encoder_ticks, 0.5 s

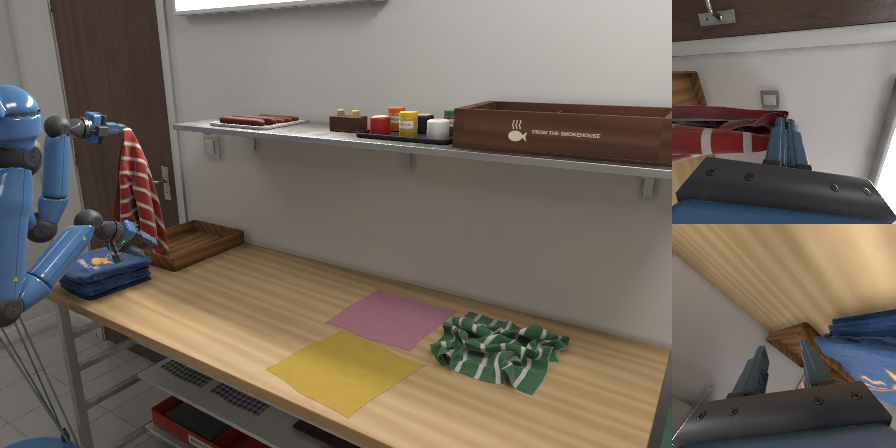R joints -10 -25 144 -9 -66 -43, 435 -184 150, 81 0 -58, -46 61 -64, 45. L joints -26 32 138 -26 -88 -98, 586 76 487, 99 1 -13, 13 -23 96, 3. Torso joints 658. Base. Camera -595 -1553 724, 80 52 -30, 54 -84 -2
1935,1765,3689,1950,1301,1559,45,1748,2407,3613,1748,1050,928,3,658,0,0,2048

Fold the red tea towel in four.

1935,1762,3685,1950,1307,1559,45,1747,2400,3616,1747,1055,931,0,666,0,0,2048
